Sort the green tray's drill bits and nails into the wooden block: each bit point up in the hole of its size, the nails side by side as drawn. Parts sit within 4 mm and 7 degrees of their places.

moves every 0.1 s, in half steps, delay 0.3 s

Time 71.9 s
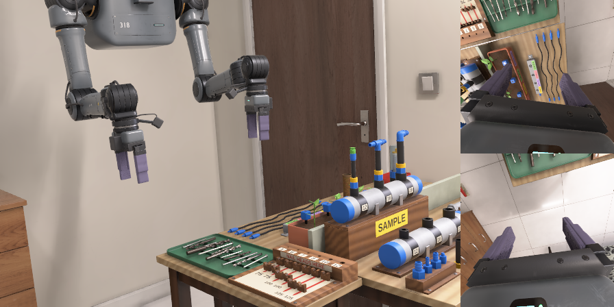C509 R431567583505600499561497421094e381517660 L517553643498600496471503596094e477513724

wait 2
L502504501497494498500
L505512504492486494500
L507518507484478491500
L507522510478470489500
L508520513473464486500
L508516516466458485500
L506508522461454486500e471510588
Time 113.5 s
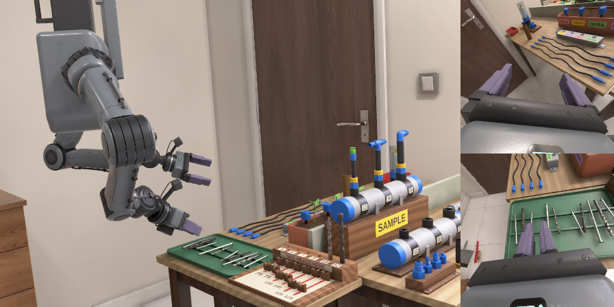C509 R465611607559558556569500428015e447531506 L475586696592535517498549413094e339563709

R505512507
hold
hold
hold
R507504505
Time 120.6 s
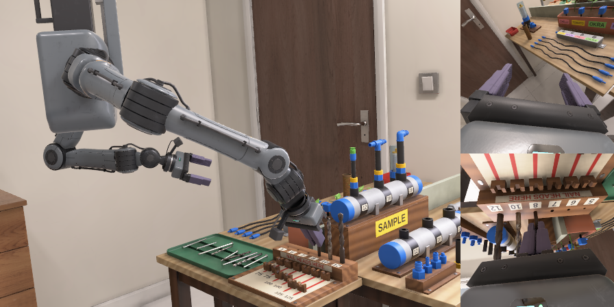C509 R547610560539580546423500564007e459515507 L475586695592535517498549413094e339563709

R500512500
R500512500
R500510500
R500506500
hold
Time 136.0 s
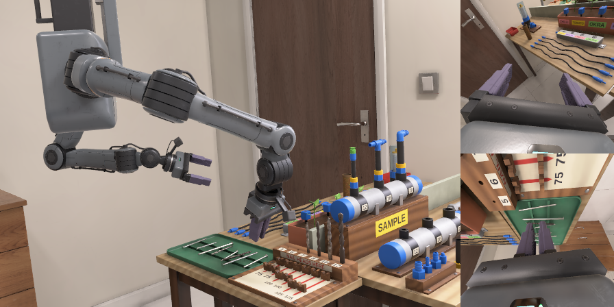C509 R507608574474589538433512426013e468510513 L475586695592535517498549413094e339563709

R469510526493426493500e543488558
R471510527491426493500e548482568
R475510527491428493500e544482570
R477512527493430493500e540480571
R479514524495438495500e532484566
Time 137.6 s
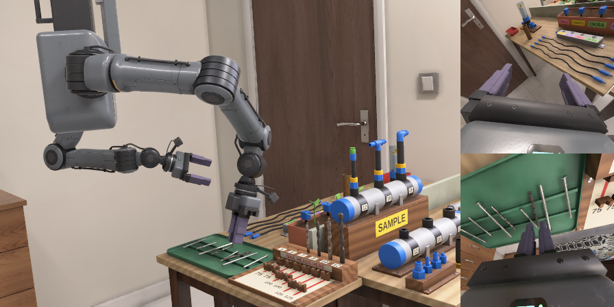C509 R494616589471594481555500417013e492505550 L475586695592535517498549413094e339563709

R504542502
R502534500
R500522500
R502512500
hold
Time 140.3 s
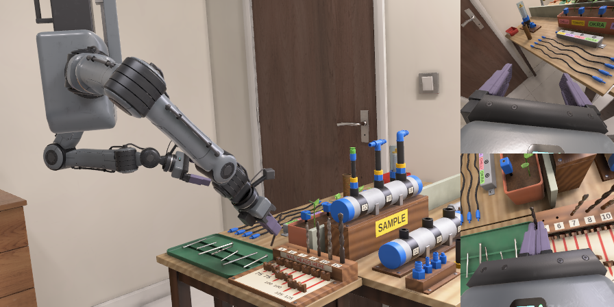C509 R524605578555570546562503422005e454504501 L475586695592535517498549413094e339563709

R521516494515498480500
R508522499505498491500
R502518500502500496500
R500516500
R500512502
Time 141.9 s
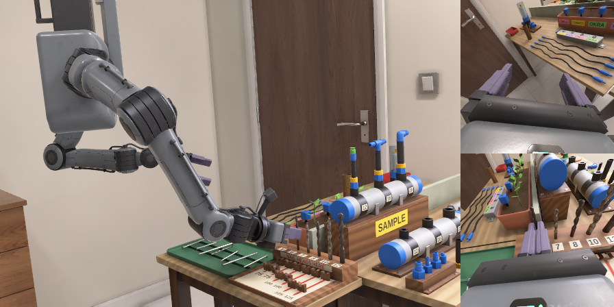C509 R536608574572534561565500424005e457519507 L475586695592535517498549413094e339563709

R500510500
R500512500
R500512500
R500510500
R500510500
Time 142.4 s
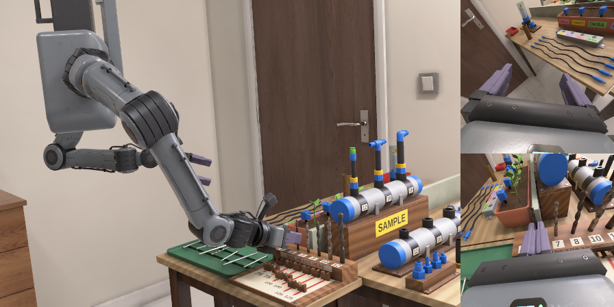C509 R536611574572534561565500424005e458521508 L475586695592535517498549413094e339563709

R500510500
R500510500
hold
R500502500
hold
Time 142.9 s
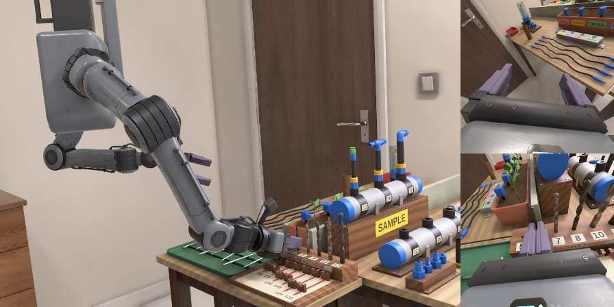C509 R536614574572534561565500424005e458524510 L475586695592535517498549413094e339563709

hold
R500500500498500500510
R500500500498500500508
hold
hold
hold
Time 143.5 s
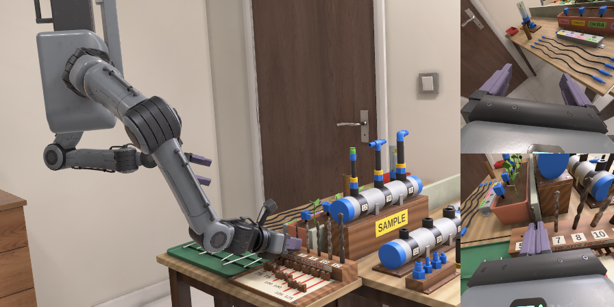C509 R536615574572535561565500424005e459524510 L475586695592535517498549413094e339563709

hold
hold
hold
hold
hold
hold
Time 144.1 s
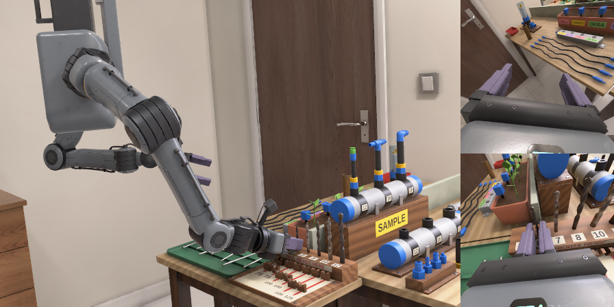C509 R536615574572535561565500424013e458524510 L475586695592535517498549413094e339563709

hold
hold
R489498491
R478494483
R460492477500500502500
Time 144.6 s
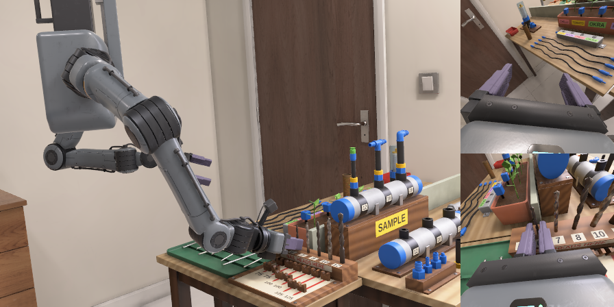C509 R536615574572535561565500424013e458524510 L475586695592535517498549413094e339563709

R448490480
R430490500495498505500
R413490522493496507500
R401490538491494509500
R392494547491494511500e461482475
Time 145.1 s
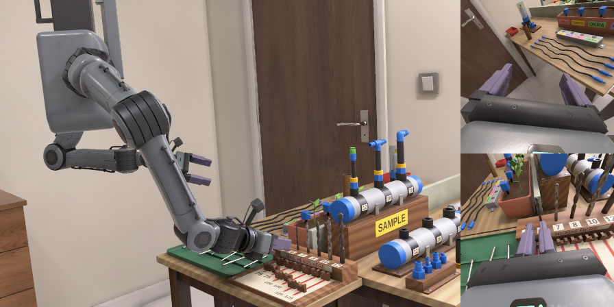C509 R526613569571536560565500424013e454521505 L475586695592535517498549413094e339563709

R389496551490494513500e464492482
R389500551488494513500
R393504552489494511500
R397508550491496511500
R414514546493496509500e493528505
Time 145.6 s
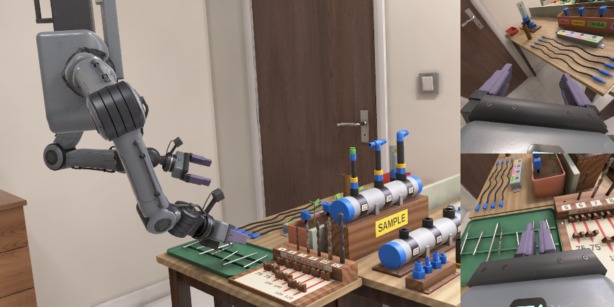C509 R497611581564549560568500427013e444515498 L475587695592535517498549413094e339563709

R439520539493496507500
R471522527
R498518516
R505512505
hold
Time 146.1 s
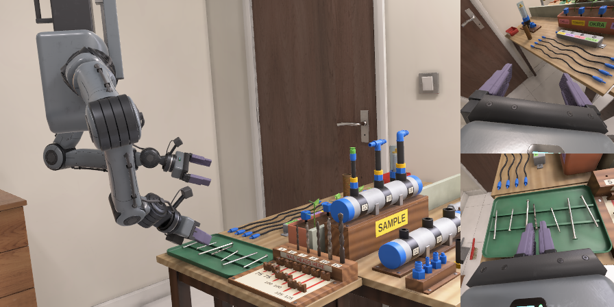C509 R474614593557559557571500430013e442520499 L475586695592535517498549413094e339563709

R500500500500500502500
hold
hold
R505504505
R513510512
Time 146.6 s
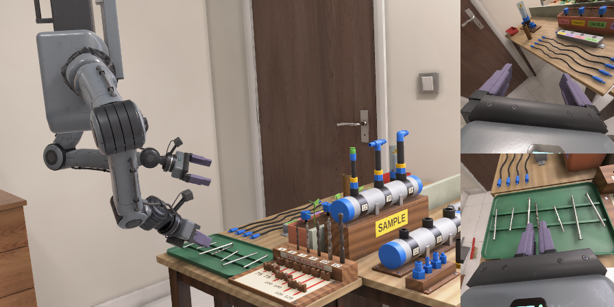C509 R474616594557559557571500430013e443523501 L475586695592535517498549413094e339563709

R523518525
R532524534
R534528534
R529528528500500500500
R522520519
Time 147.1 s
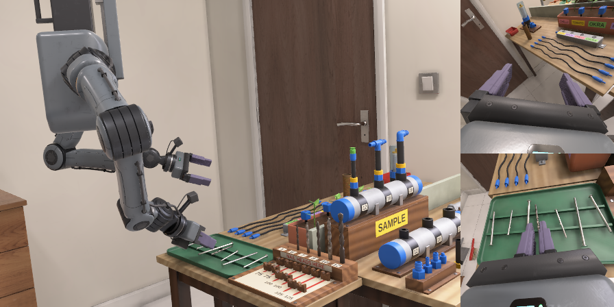C509 R478619598557559557571500430013e446526503 L475586695592535517498549413094e339563709

R513512512
R505506507
R504504502
hold
hold
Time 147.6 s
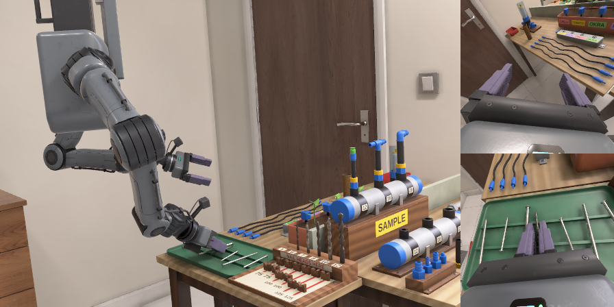C509 R484625604557559557571500430013e451532509 L475586695592535517498549413094e339563709

R500500500500500500487
hold
hold
hold
hold
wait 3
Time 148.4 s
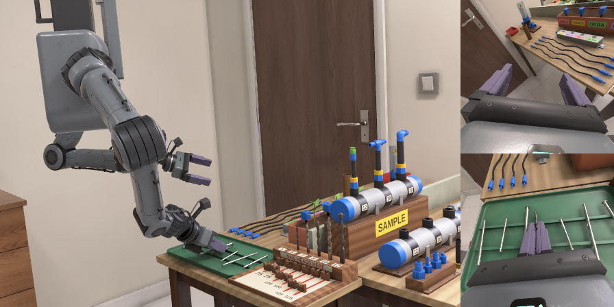C509 R485625604557559557571500430004e451533509 L475586695592535517498549413094e339563709

R500484500
R502468498502504502500
R511460491509514509500
R518460486520526520500
R525466479527538529500
R533472476532548534500e498472486
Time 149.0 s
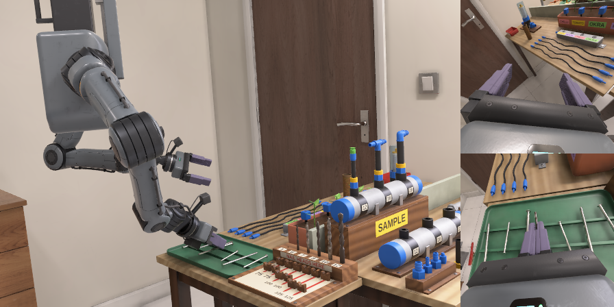C509 R485621604557559557569502428004e450531508 L475586695592535517498549413094e339563709

R535474474536552539500
R535476474536552539500
R533476474536552539500
R533478476535552540500
R535478474535554540500
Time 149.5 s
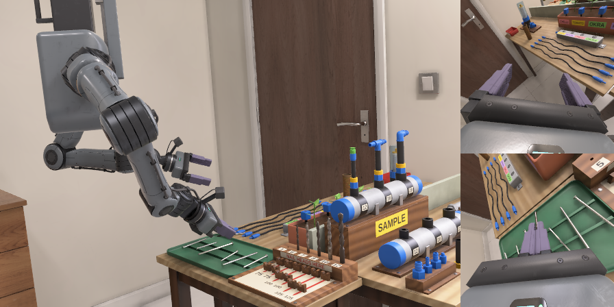C509 R493612598561562549528541413004e448523503 L475586696592535517498549413094e339563709

R535480474536554539500
R535484478536552539500
R535486478535552540500
R537486480535554540500
R539488480535554540500
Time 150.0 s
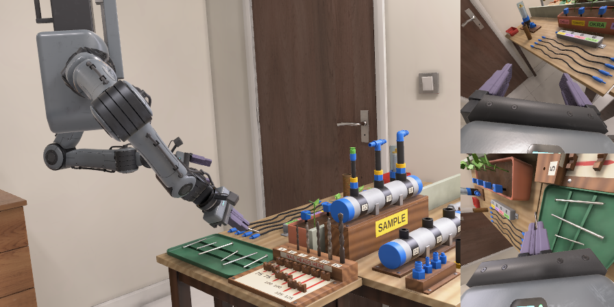C509 R503606591559569541466568434004e446515499 L475586695592535517498549413094e339563709

R539492480536552539500
R539492480536552539500
R538494484535554540500
R540494487535554540500e519494508
R540496485536552539500e519492508
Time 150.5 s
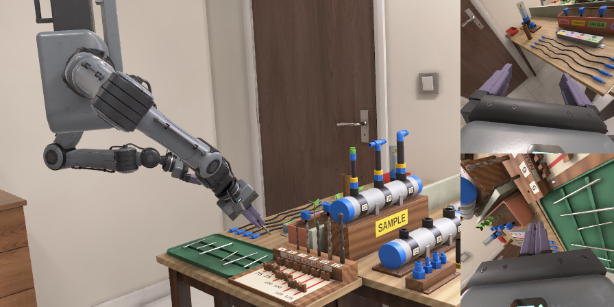C509 R513603585551577538421559486004e447511499 L475586695592535517498549413094e339563709

R540496485536552539500e517496508
R538496486534550538500e513504508
R533496490530544532500e511504507
R523510493521532523500e509508507
R515522496512518514500
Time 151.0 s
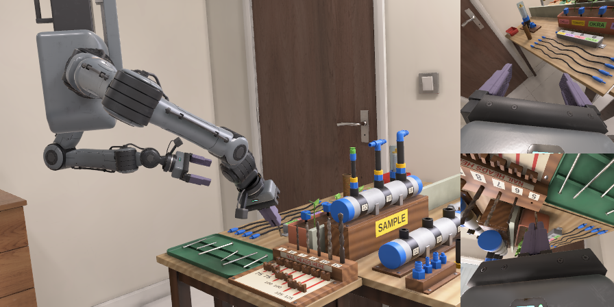C509 R524601581541581542413521545004e452509501 L475586695592535517498549413094e339563709

R506524499505508507500
R502518500
R500516500
R500512498
hold
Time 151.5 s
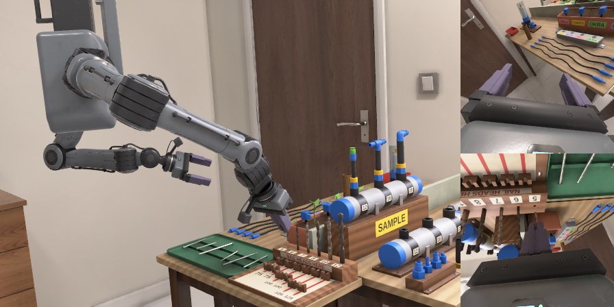C509 R529605580537581546423500564004e455512503 L475586696592535517498549413094e339563709

R500500500
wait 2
R500502500
R500504500
R500506500500502500500
R500508500
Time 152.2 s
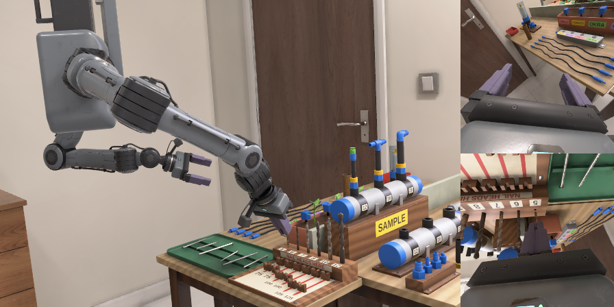C509 R529607580537581545423500564004e455513504 L475586695592535517498549413094e339563709

R500510500
R500512500
R500512500
R498510500
R500510500
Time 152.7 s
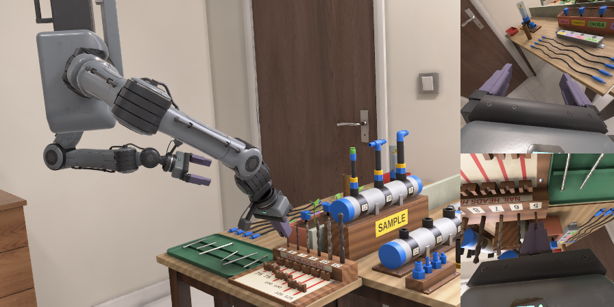C509 R529609580538581545423500564004e455514504 L475586695592535517498549413094e339563709

R500512500
R500512500
R500510500
R500510500
R500512500
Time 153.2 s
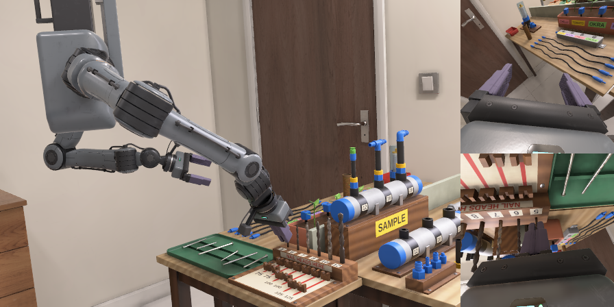C509 R529613580538581545423500564004e456516505 L475586695592535517498549413094e339563709

hold
R500504500
hold
hold
R500500500500500500510
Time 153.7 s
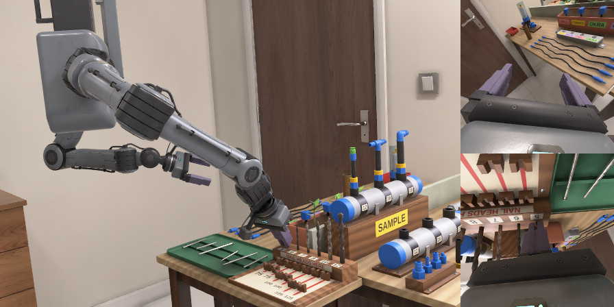C509 R529615580538581545423500564004e456517506 L475586695592535517498549413094e339563709

R500500500500500500509
hold
hold
hold
hold
hold
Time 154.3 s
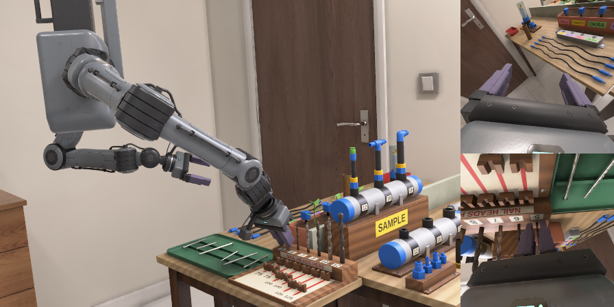C509 R529615580538581545423500564013e456517506 L475586695592535517498549413094e339563709

hold
hold
hold
hold
hold
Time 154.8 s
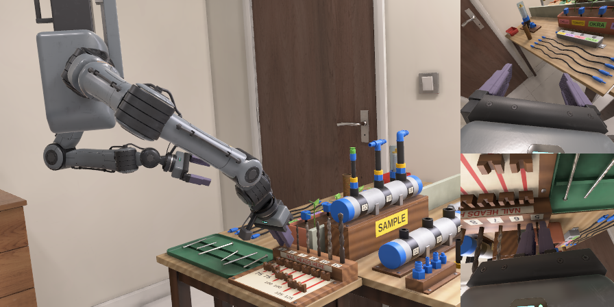C509 R529615580538581545423500564013e456517506 L475586695592535517498549413094e339563709

R489496489
R477492475500498500500
R464490465500488498500
R458488467498474496500
R459486485495456495500
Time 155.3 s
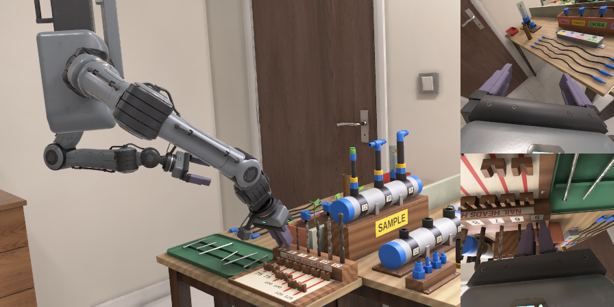C509 R528615578538581545423500564013e455516505 L475586696592535517498549413094e339563709

R463488504493438493500
R467488510493428493500
R467490510491426493500
R467490510491426491500e536492518
R465490510491424493500
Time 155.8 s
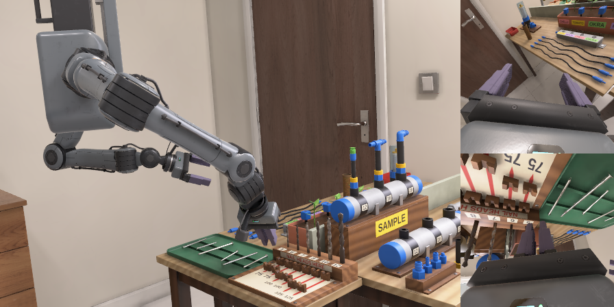C509 R517611574522581554404506529013e450511500 L475586695592535517498549413094e339563709

R467492508491426493500
R467494508491426493500
R471498507491424491500
R473500507491424491500
R473502509491426493500
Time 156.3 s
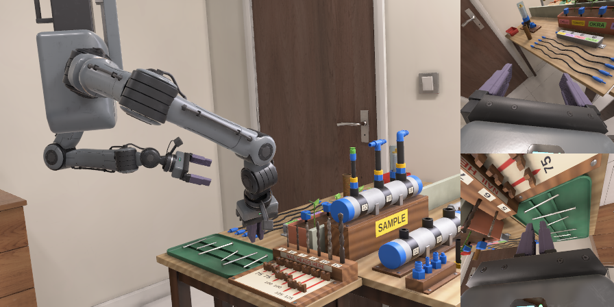C509 R507609576489586551410513459013e459510505 L475586695592535517498549413094e339563709

R475504509491426493500e553488549
R477506507491424491500
R479506506491424491500
R481510508491426493500
R485510510491426493500
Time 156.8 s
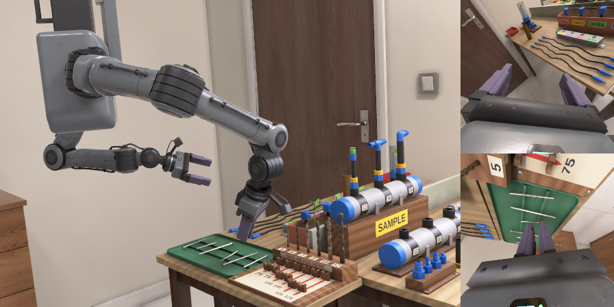C509 R500609578468591527462513409013e472508517 L475586695592535517498549413094e339564709

R485510510491426491500e541480559
R487512509491428491500e539474561
R491512507493436493500e530486552
R493514509495448495500e523498545
R499518510496470498500
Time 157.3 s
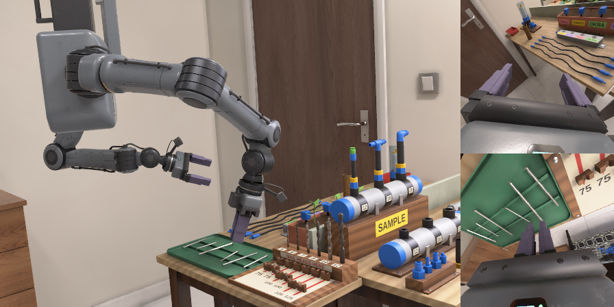C509 R495612580468595494533505406013e484505531 L475586696592535517498549413094e339563709

R507520509498488498500
R507514505
hold
hold
hold
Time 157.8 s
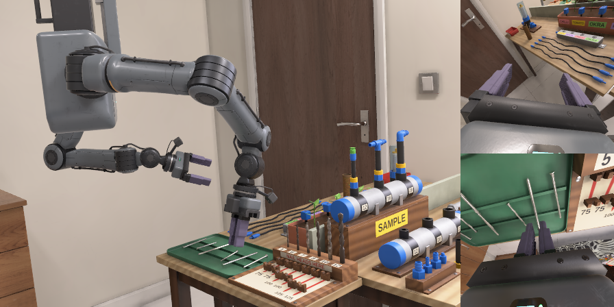C509 R495616582476595481562500422013e489505543 L475586696592535517498549413094e339564709

R500510500
R502520502
R503532504
R504540502
R500534502
R500522500
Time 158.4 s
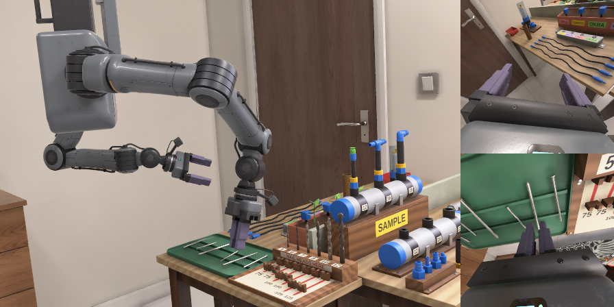C509 R495619583475595481562500421013e490506544 L475586695592535517498549413094e339563709

R502512500
hold
R500502500
R500500500500500500487
R500500498
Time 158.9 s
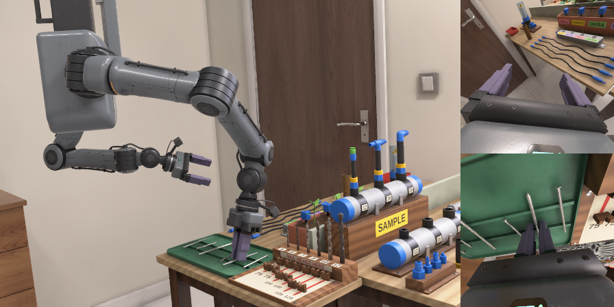C509 R496626583475595481562500421013e490511547 L475586695592535517498549413094e339563709

hold
hold
hold
hold
hold
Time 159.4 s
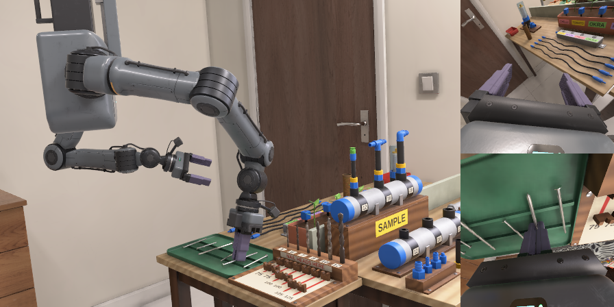C509 R496626583476595481562500421005e490511547 L475586695592535517498549413094e339563709

hold
R500484500
R500468498500506500500
R506462487500524500500
R510466471500542500500
R515476459500558500500
R518484454500572500500
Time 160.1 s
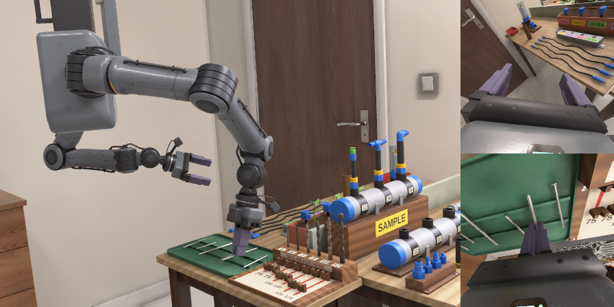C509 R496622583475595482558500419004e490509545 L475586696592535517498549413094e339563709

R520488450500576502500
R522488450500576500500
R522488452500576500500e460494443
R524488452500576500500e460492447
R530490455500576500500
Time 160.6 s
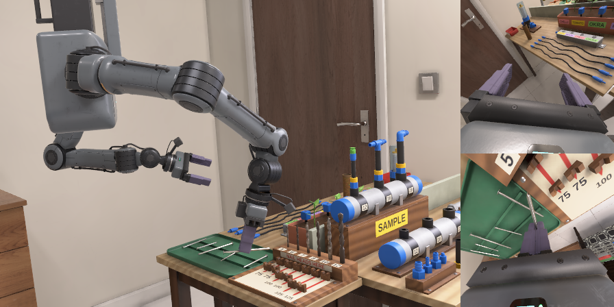C509 R501616571469595500500500400004e482507529 L475586695592535517498549413094e339563709

R532494455500576500500
R533496456500576500500
R535498458500576498500
R539500460500576498500
R543500461500576500500
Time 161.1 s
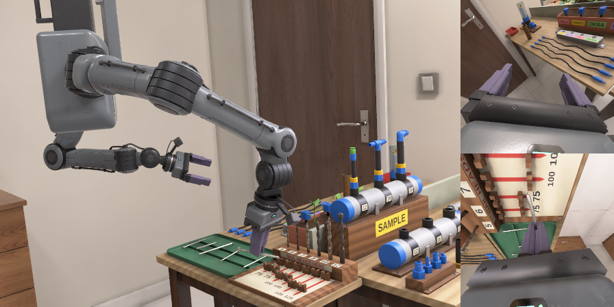C509 R508614558477595521432500427004e471506515 L475586695592535517498549413094e339563709

R545502461500576500500
R547506461500576500500
R547508463500578500500e483502488
R549508464500578500500e491502493
R551506462500576500500
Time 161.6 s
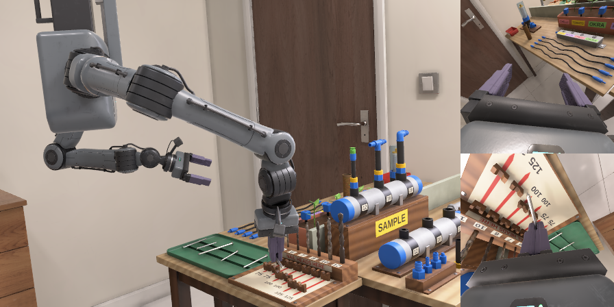C509 R520614547497595531400500491004e462508507 L475586695592535517498549413094e339563709

R549508462500574500500
R542508467498566498500
R535508474498554498500
R524514487500534500500
R515520496500516500500
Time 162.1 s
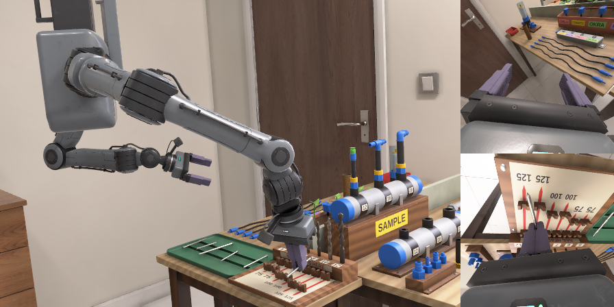C509 R534616536518595525420500560004e459510505 L475586695592535517498549413094e339563709

R506516501500506500500
hold
hold
hold
R502506502
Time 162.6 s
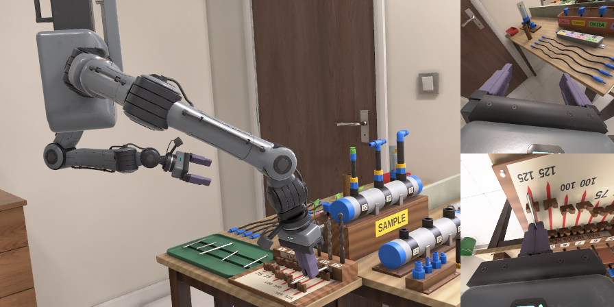C509 R538620534524595520435500576004e460513507 L475586696592535517498549413094e339563709

R504514502
R504516502
R502512502
R500508500
R500504500500500500510
R500502500500500500508
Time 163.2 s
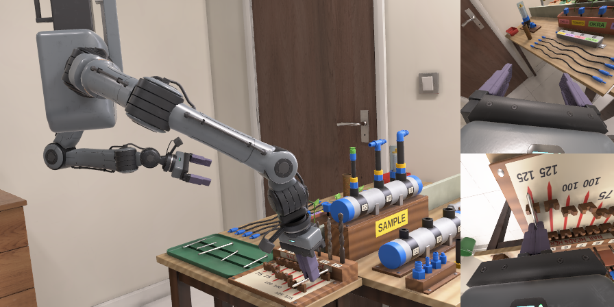C509 R539622534524595520435500576004e461514508 L475586696592535517498549413094e339563709

hold
hold
hold
hold
hold
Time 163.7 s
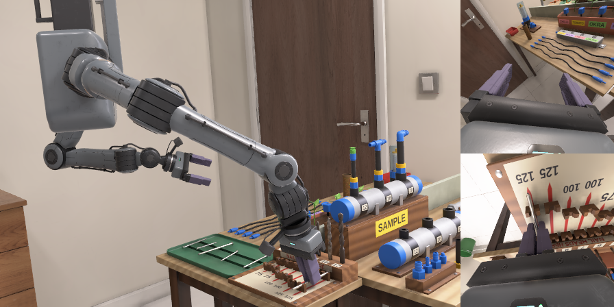C509 R539623534524595520435500576014e462515509 L475586695592535517498549413094e339563709

hold
R496484498
R488470497498494498500
R473466507489480491500
R457472523478464483500
R445480540471450476500
R442486547467442474500
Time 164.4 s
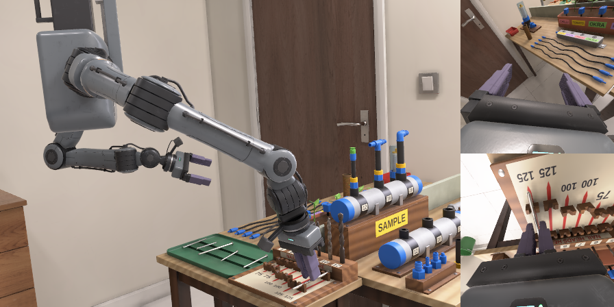C509 R538620534524595520434501575012e460513507 L475586696592535517498549413094e339563709

R440488549465438472500
R441486551465438472500
R441486551465438472500
R441486553465438472500
R441490553465438472500
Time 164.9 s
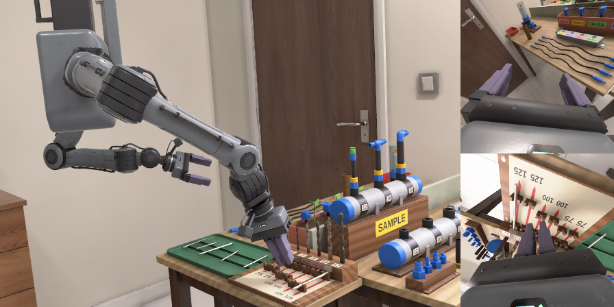C509 R524614544539592508412535532012e448507499 L475586696592535517498549413094e339563709

R443492556465438470500
R445492556465438470500
R447494556465440472500e505520505
R449496558467440472500e511530509
R453496559467440470500e512542514
